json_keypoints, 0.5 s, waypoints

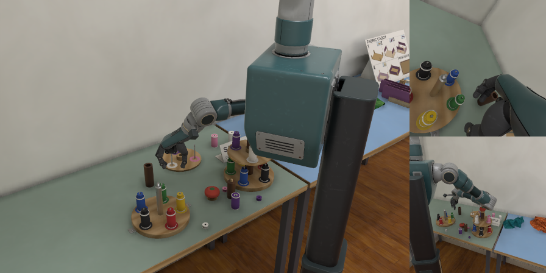R 436 -139 164, -1 0 -100, 95 31 -1, 47, tips 15 16 124, 24 78 125, 6 78 125, -10 40 66, -21 39 59. Base. Camera -110 793 885, 36 -79 -50, -91 -41 -1
{"arm": {"points": [437.1, -139.0, 284.4, 404.2, -149.5, 164.7, 468.1, -128.7, 164.2], "thumb": [15.2, 15.5, 124.4], "index": [24.0, 77.5, 125.5], "middle": [6.3, 77.9, 125.3], "ring": [-9.6, 39.9, 66.1], "little": [-21.5, 39.5, 59.1]}, "base": [0.0, 0.0, 0.000]}

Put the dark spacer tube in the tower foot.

{"arm": {"points": [528.2, -184.2, 265.6, 501.3, -204.7, 145.7, 553.6, -163.4, 145.4], "thumb": [15.2, 16.1, 124.4], "index": [23.0, 77.9, 125.5], "middle": [6.3, 77.6, 125.3], "ring": [-9.6, 39.6, 66.2], "little": [-21.3, 39.4, 58.5]}, "base": [0.0, 0.2, 0.000]}
